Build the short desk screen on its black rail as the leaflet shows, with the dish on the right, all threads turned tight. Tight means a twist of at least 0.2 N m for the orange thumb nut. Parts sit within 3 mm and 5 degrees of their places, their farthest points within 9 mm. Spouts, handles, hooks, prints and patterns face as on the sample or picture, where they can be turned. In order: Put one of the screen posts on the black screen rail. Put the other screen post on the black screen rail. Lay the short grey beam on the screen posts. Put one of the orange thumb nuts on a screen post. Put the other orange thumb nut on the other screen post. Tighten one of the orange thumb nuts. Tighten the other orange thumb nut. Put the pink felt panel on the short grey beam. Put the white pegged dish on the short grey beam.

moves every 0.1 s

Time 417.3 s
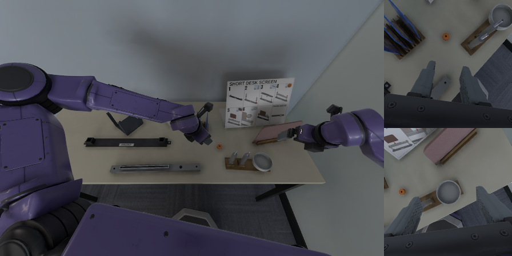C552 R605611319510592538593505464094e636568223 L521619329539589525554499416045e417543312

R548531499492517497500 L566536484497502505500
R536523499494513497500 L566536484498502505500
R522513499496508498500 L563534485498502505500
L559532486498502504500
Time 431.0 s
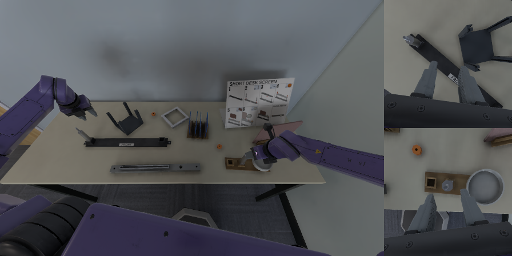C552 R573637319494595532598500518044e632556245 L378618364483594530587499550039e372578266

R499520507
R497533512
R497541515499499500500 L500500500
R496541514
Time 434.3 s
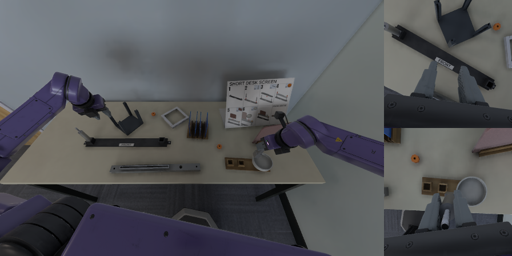C552 R580623322494594532598500519023e633555239 L404611358490594533595500530039e372577267

R523435491 L572481482500517500500
R522439491 L573481482500518500500
R518450493 L573481482499518499500
R514462495 L572480482499517499500
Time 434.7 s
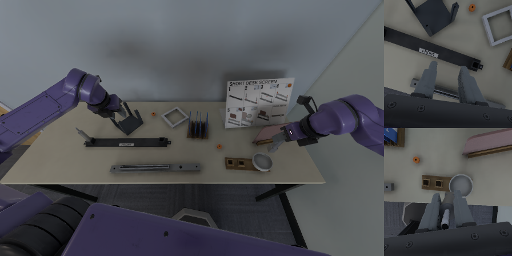C552 R587604320494595532598500519023e634556231 L426605352495594535599500513039e373570272

R508477497 L570481483499517499500
L565483484500516499500
L554486486500513499500
L541490489500510499500
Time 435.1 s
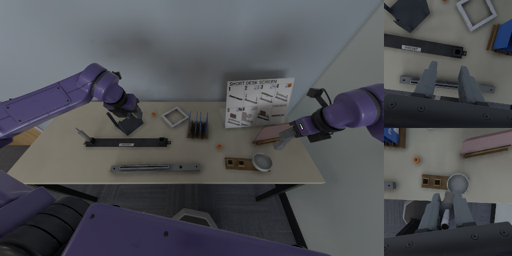C552 R589598319494595531598500519023e634555229 L446600347501594535600500496039e377559279

L525494493
hold
hold
L501499500
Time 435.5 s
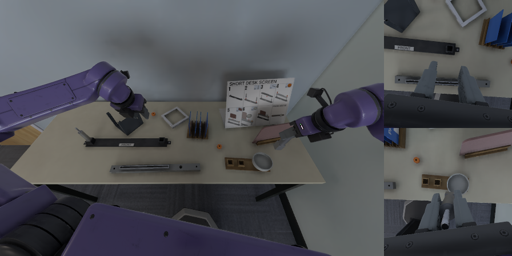C552 R589598319494595531598500519023e634555229 L452598345504594534600500491039e379555282

hold
hold
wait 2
B500500504
B500500511
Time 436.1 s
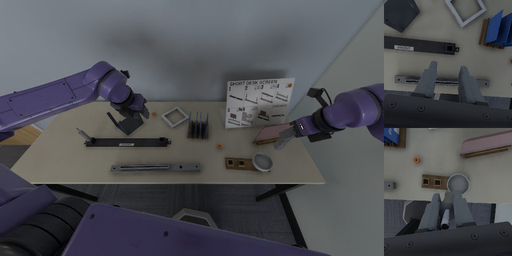C552 R589598319494595531598500519023e634555229 L452598345504594534600499491039e380555282

B500500521
B500500529
B500500537
B500500544
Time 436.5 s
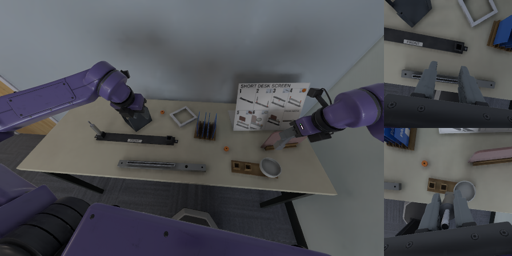C552 R589598319494595531598500519023e634555227 L452598345504594534600499491039e380555284

R499500500 L499500499 B500500551
B500500558
L498500499 B500500564
R499499500 B500500570
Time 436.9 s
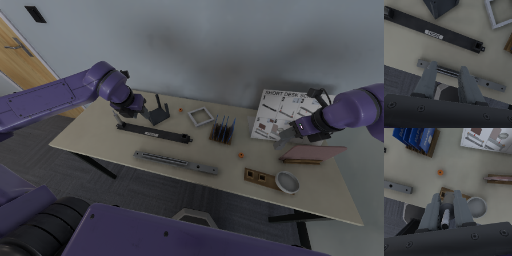C552 R589598319494595531598500519023e634555226 L452598345504594534600499491039e381555285

B500500574
R499499500 B500500578
B500500582
B500500584
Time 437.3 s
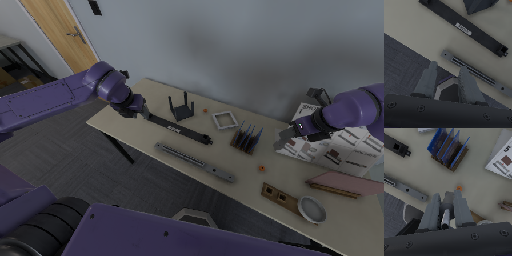C552 R589598319494595531598500519023e634555225 L452598345504594534600499491039e381556285

R499499500 B500500586
B500500587
B500500587
B500500586
